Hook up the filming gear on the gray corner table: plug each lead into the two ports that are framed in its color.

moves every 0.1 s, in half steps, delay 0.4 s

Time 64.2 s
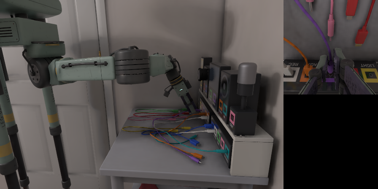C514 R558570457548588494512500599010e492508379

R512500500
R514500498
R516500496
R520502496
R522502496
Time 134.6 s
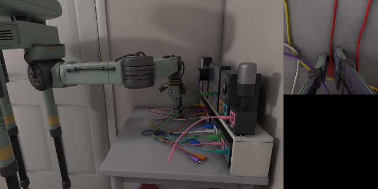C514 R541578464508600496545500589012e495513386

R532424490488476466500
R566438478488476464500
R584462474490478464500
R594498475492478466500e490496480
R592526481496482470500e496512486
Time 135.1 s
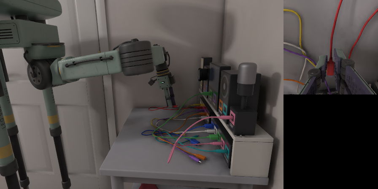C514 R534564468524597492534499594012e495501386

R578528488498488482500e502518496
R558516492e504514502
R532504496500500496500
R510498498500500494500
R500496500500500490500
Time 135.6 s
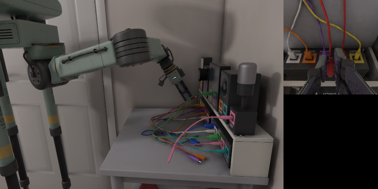C514 R555558462554584492515500599012e492497383

R498494500500500488500
R498494500498500486500
R498490500498500484500
R498484500498500482500
R500482500498500480500
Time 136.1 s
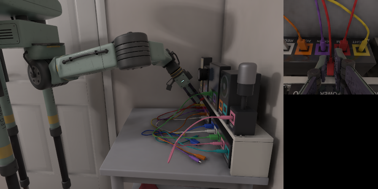C514 R563559461560580493513500599012e492499383

R502482500498500480500e498488502
R502484500498500480500
hold
hold
R500500500
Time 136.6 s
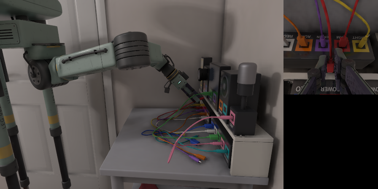C514 R562558461570571491512500599012e492498382

R496506500
R476506502
R458504506
R462486506e496484498
R476472504
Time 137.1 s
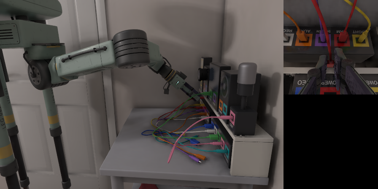C514 R562556461575565491512500599012e492497382

R488464500
R496466500500500502500
R500480500
hold
hold
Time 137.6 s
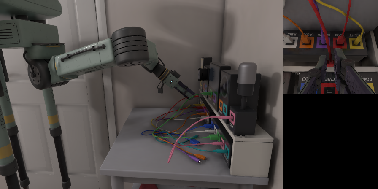C514 R555554462576565491512500599012e491495381

hold
hold
hold
hold
hold
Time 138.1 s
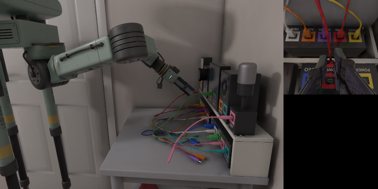C514 R555549462575565491512500599012e490493381

R502490500
R504480500
R504470500500502502500e496480504
R506468500e496478508
R510474500500502502500
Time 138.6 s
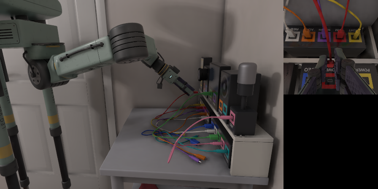C514 R555549462575565491512500599012e490493381

R514486498
hold
hold
R500500500
hold
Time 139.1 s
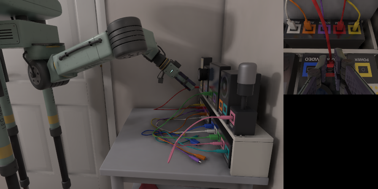C514 R556543462574566490513500599012e489490381

hold
hold
R504500498
R508502498498498502500
R510502498
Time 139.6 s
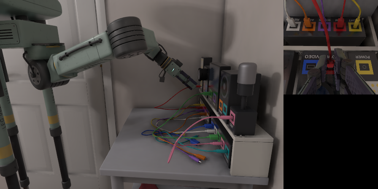C514 R557542462574566490514500599012e489490381

R510500498500500500500
R510500498
R510500498
R510500498
R512500498
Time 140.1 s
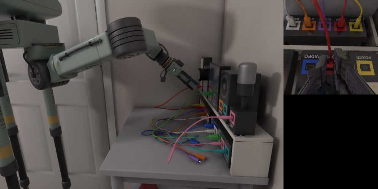C514 R559542462574567490513501599012e489490381

R516500498
R518500498
R520500496
R520500496e500496502
R524500496
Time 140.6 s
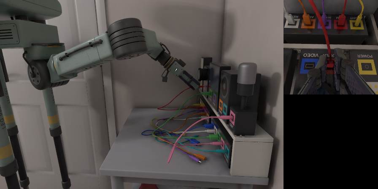C514 R560542461574567490513501599012e490490382

R528502496
R502502500500500498500
hold
hold
hold
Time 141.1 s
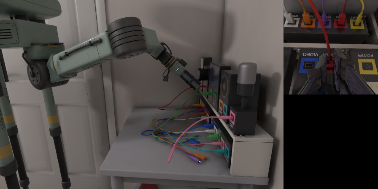C514 R562542461572568490513501599012e490490382

hold
hold
R500500500
hold
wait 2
R500500500500500500515
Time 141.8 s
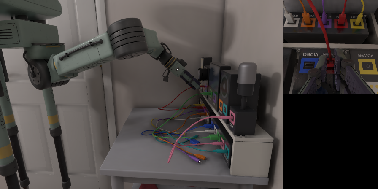C514 R562542461573568490513501599012e490490382

hold
hold
hold
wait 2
R492496502
R470484504500500498500
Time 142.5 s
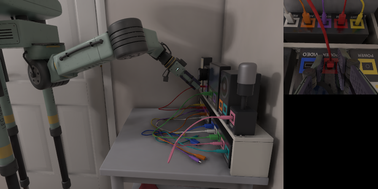C514 R562542461573568490513501599027e490490382

R440474508502500502500e490480494
R410476513502502512500e490476498
R400482515502504522500e492476502
R412486512504504528500
R440488496506506534500
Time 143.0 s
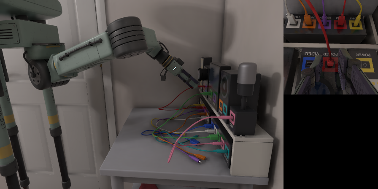C514 R559541462573567490513501599027e489489381

R490492460506506536500
R518496426506506538500
R503502406506506538500e466522434
R477512402506504536500e460522434
R469536406506504536500e460534434
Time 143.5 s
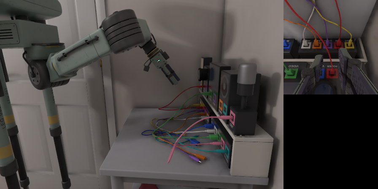C514 R537535463556582491516500599027e487485380

R476564428508506534500
R484592456506506532500
R492598482504504526500
R496582496504502520500e510544502
R498558500502502512500
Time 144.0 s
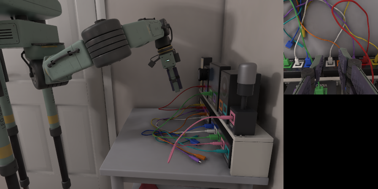C514 R534540439525597495521500598027e478493364

R500526500
hold
R500498500500500500500
hold
R496494498500500500473
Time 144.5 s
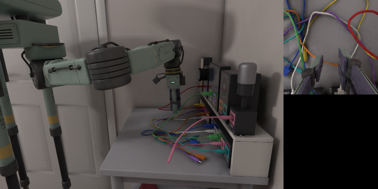C514 R532560435506600499523500597027e479506361

R486484492
R476472482502502502500
R468464470502504502500
R468468456500504502500
R476482444500504504500e458490464
R494498442500504504500
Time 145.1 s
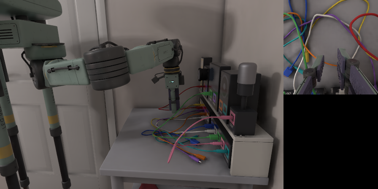C514 R530558434506600499524500597020e478506360

R522510452500506504500
R546520464
R558528478500504502500
R558532492500504502500
R552542502500504502500e530516524
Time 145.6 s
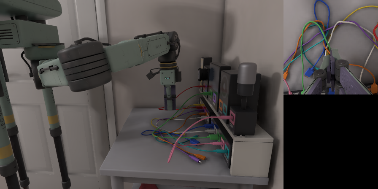C514 R525553421504600499528500596000e468504351

R542552510e526518522
R528560512500502500500e518524516
R516558508
R508546504500500498500
R502530502
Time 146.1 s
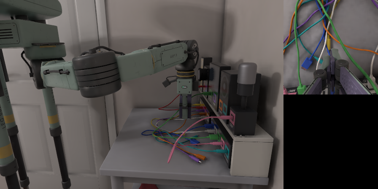C514 R540562417501600500531500595000e473509355

hold
R500504500
hold
hold
R498500492500500500517
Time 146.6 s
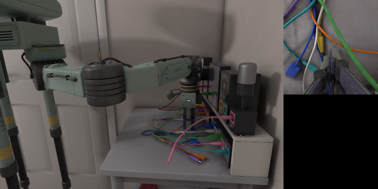C514 R543574419501600500532500595000e476515357

R494500484
R494500482
R494500484
R496502488500502500500
R496504492
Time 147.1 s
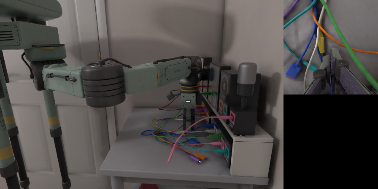C514 R543575417501600500532500595001e476515357

R496510498
R494514502
R486514506
R476514510
R474508508
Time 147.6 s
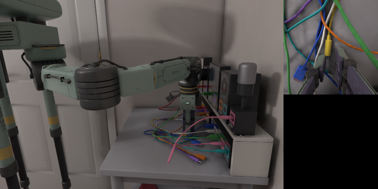C514 R541575414502600500533500595017e473516354

R472500508
R472498510e492490492
R474500510e492492494
R482500506498500496500
R490502502498500494500
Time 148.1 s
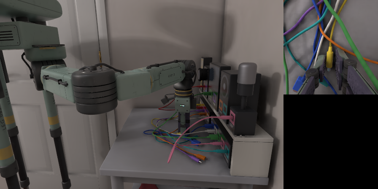C514 R536578416502600500533500595017e471517353

R496500500498500496500
hold
hold
R506500496
R512498492
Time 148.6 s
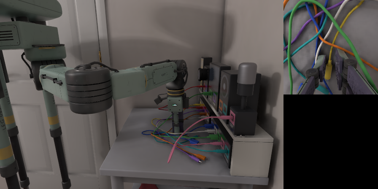C514 R531578418505600499533500595017e469516351

R512500492
hold
R500502500
hold
hold
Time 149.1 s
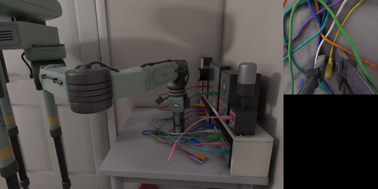C514 R533577417505600498533500595017e469516351

R500502500500500500483
hold
hold
hold
hold
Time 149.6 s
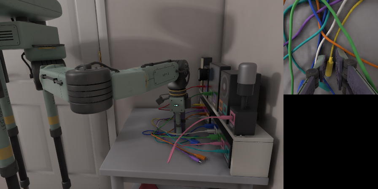C514 R533578416505600498533500595017e469516351

hold
hold
hold
hold
hold
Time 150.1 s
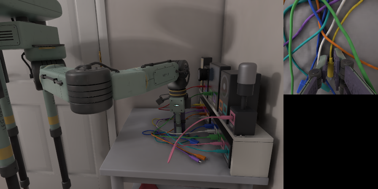C514 R533578416505600499533500595010e469517351

R498472500
R494438502500498500500
R492402506500496498500e498446502
R490384512498496498500e500434506
R488382530498494498500e512440518
R486394552500492500500e522446528
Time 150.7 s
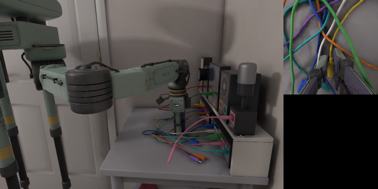C514 R533576416505600498533500595010e469516351

R486416580500492500500e538448546
R489438604500492498500e550456562
R503458618500492496500e560464578
R521470620500492498500e565472590
R541480612500492498500
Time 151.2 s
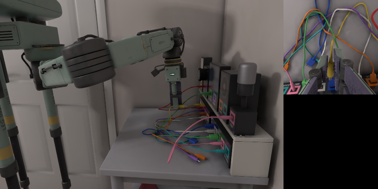C514 R530550421507600498529500596010e470501354

R559486608500492496500
R571488606500492496500
R577494598500494496500e543494608
R583506594502494494500e537502608
R582522580502494494500e529514598
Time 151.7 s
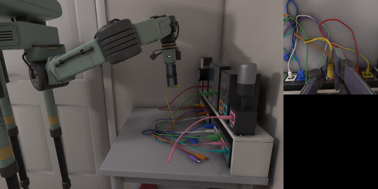C514 R533536453508600498521501598010e486492376

R568536550e520522570
R550540520500498496500
R526526502
hold
R502502496
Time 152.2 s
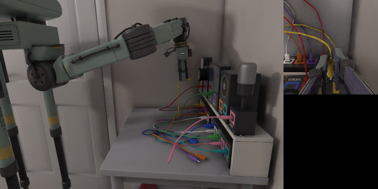C514 R553536479510599498515500599010e498492406

hold
hold
hold
R502500500500498500500
R508502500
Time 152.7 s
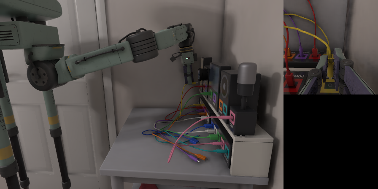C514 R560541481512599498514500599010e500495410

R510502500500498500500
R510502498500496498500
R510500498
R512500500
R512500500
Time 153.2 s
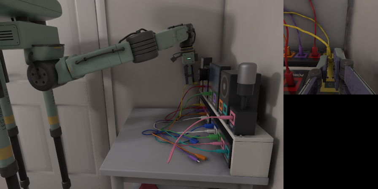C514 R561541481512599498513500599010e500495411

R510500500
R510498498500500498500
R510498498500500494500
R512496498500500492500
R516494498500500492500
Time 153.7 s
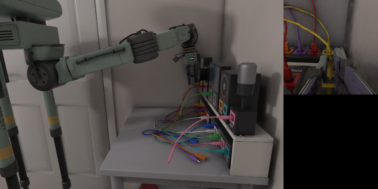C514 R563541481513599498511500599010e500496412

R518494498500500492500
R518494498500500490500
R522494498
R522496498
R524496496
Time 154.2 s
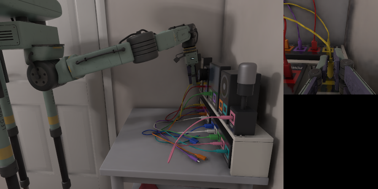C514 R565541480515599498511500599010e500496412

R500502500500500498500
R500500500500500496500
hold
hold
hold
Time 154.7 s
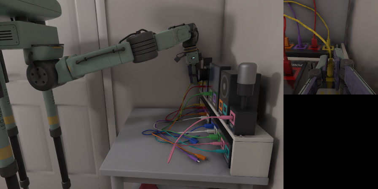C514 R566541480516599498511501599010e500496413

R502500500
R502498500502500496517
hold
hold
hold
hold
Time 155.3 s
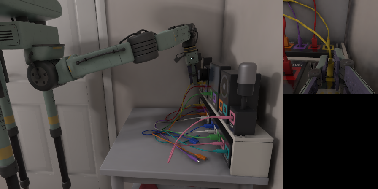C514 R566541480517599498511501599010e500496412

hold
R496492500
R480472500
R456456498500502500500
R422462484500508500500e484470450
R394476471500512502500e478472428
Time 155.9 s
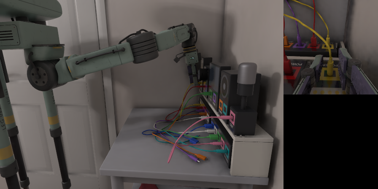C514 R566541480519598498511499599027e500496411

R384490463500514504500e476482424
R404498475500516504500e482490448
R466502510500518504500e500496504
R520502520500520506500e510498536
R534502470500522506500
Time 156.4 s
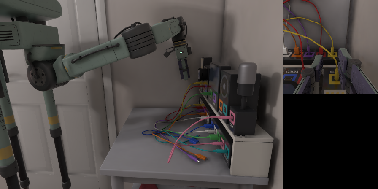C514 R550533477519598498516499599027e496490401

R523500410500522504500
R509498382502522502500e470504414
R497500376502522502500e459502406
R493502380502522502500e456502412
R493500380500522502500e454504420
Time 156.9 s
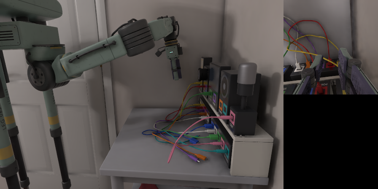C514 R543533474515599495533500595027e495489397

R493500378500522502500e450508422
R493502378500522504500e448504430
R495502380500520504500e446504436
R495510382500520502500e444510438
R495534392502520502500
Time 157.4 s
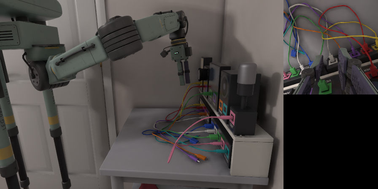C514 R543532441513599494552499586027e484490373

R495564412502518502500
R498594448500516502500
R498606478500514502500e492548482
R500592494500510500500e496536490
R500562500500506500500
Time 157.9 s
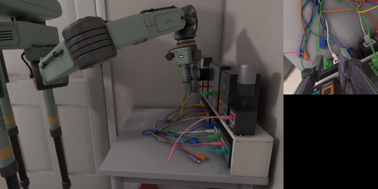C514 R541536409509599493567499574027e469494355

R500530502500504500500
R500508502
hold
hold
R506508498502500502473
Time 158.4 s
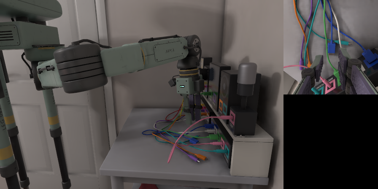C514 R541558402507599493575499566027e466505350

R512520496504502504500
R514532494506502508500
R512540494506502508500
R506542498504502506500
R502542500
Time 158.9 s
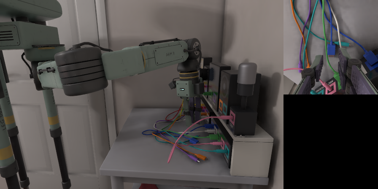C514 R541561402507600494576499565026e466507350

R500536500
R500524500e498508498
R500512500e500500496
hold
R500500500
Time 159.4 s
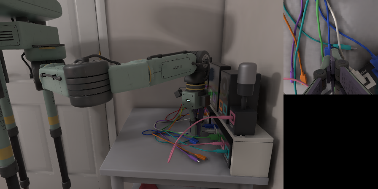C514 R544571401501600497577501564000e469513351

hold
hold
hold
R502500496500500500526
R504500490
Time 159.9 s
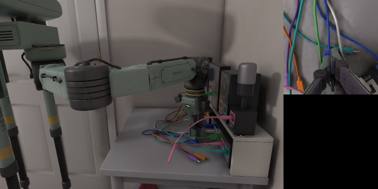C514 R544574401501600497577501564000e469514351

R504500488
R504500490
R504500492
R504502496
R502510498
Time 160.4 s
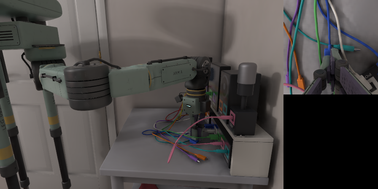C514 R544574400501600497577501564000e469514351

R500518500
R496516504
R492516510500500500500
R486514516
R480514518
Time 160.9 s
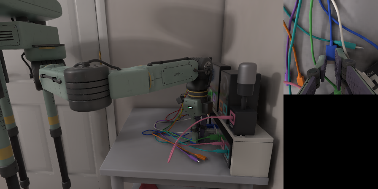C514 R545575398501600498577501564018e468515351

R480512520
R482512522
R486512516496500498500e500496500
R490512512492500494500e500490500
R494512508492498494500
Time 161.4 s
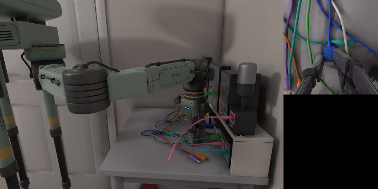C514 R543576401502600498577500564024e468516350

hold
hold
R496514504500500502497
R496508504
R496500504
